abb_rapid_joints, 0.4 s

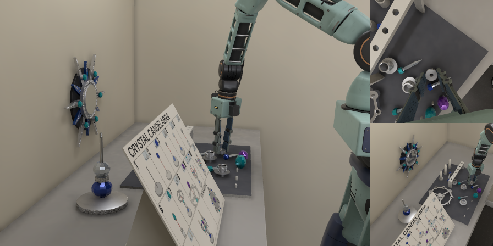R joints 25 55 -22 99 39 29 -32, 426 -352 845, 6 -6 -100, -64 -77 1, 33. Torso joints 445. Base. Camera 337 1082 1268, 15 -96 -23, -99 -16 2
MoveAbsJ [24.7,55.0,-22.3,98.7,38.8,28.8,-31.8], vmax, fine, tool0;
g_MoveTo 32.7;
Set_torso [444.9];
Set_base [0.0,0.0,0.0];

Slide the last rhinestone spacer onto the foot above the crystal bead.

MoveAbsJ [22.5,51.4,-25.4,99.7,37.9,32.3,-30.9], vmax, fine, tool0;
g_MoveTo 27.7;
Set_base [0.1,0.0,0.0];
